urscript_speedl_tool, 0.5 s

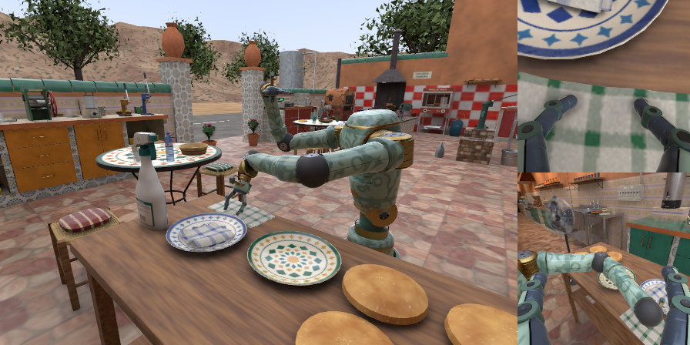R 64 -5 990, 16 7 -98, -99 -2 -16, 83, tips 0 -50 96, 0 49 97. L -81 349 775, -36 83 -43, -77 -1 64, 43, tips 0 28 97, 0 -25 97. Camera 1167, 0 28 96, 100 0 0

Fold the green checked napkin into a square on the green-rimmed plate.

speedl(in_tool([0.000, 0.000, 0.001, 0.00, 0.00, 0.00]), a=5) # right
rq_move(0) # right
set_thumb([0.000, 0.000, 0.000]) # right
set_index([0.000, 0.000, 0.000]) # right
speedl(in_tool([-0.002, -0.004, -0.010, -0.04, -0.01, 0.09]), a=5) # left
rq_move(79) # left
set_thumb([0.000, -0.003, 0.001]) # left
set_index([0.000, 0.000, 0.000]) # left
